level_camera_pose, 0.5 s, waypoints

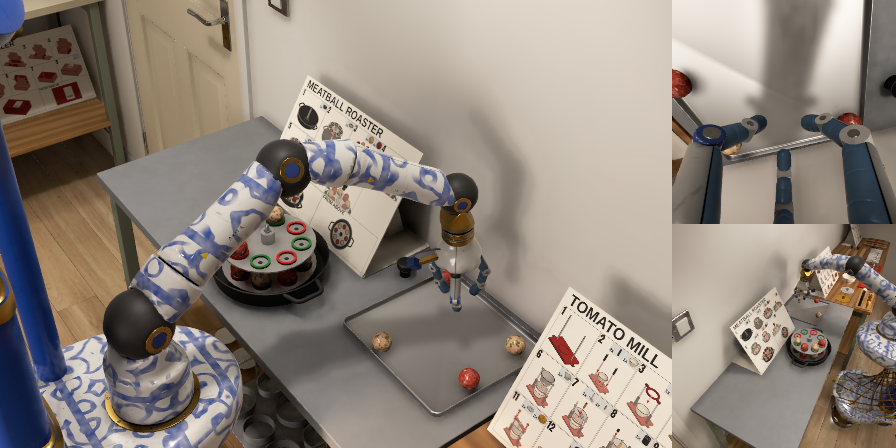R 242 1147 1269, 10 99 5, 21 -7 98, 46, tips 0 -31 147, 27 15 146, -27 16 147. Base. Camera 1235, 0 61 79, 100 0 0
R561787567510599505521493598046t500500500i500500500m500500500 B500500500

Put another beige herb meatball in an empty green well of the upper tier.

R588793549515599505530490595046m500499500
